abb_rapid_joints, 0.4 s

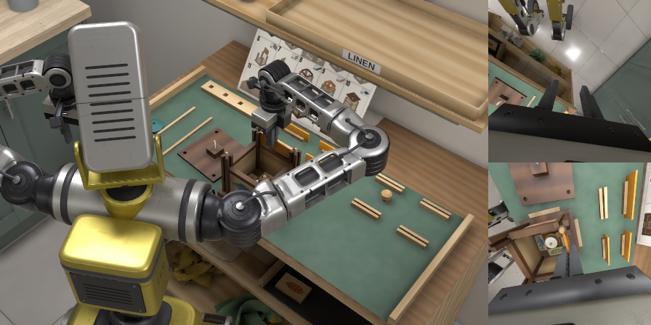R joints 104 54 -96 108 -80 93 -6, 421 -228 150, 0 0 -100, 87 -50 0, 3. L joints 117 66 -88 135 117 -100 67, 277 222 211, 0 0 -100, 10 100 0, 42. Torso joints 361. Base. Camera -671 -367 1235, 67 13 -73, 19 -98 0
T_ROB_R: MoveAbsJ [104.2,53.6,-95.5,108.1,-80.1,92.9,-5.8], vmax, fine, tool0;
T_ROB_R: g_MoveTo 2.9;
T_ROB_L: MoveAbsJ [117.1,65.6,-88.3,135.3,117.1,-100.3,66.8], vmax, fine, tool0;
T_ROB_L: g_MoveTo 41.6;
Set_torso [361.3];
Set_base [0.0,0.0,0.0];

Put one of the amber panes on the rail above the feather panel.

T_ROB_R: MoveAbsJ [104.1,53.6,-95.6,108.2,-80.2,92.8,-5.8], vmax, fine, tool0;
T_ROB_R: g_MoveTo 19.9;
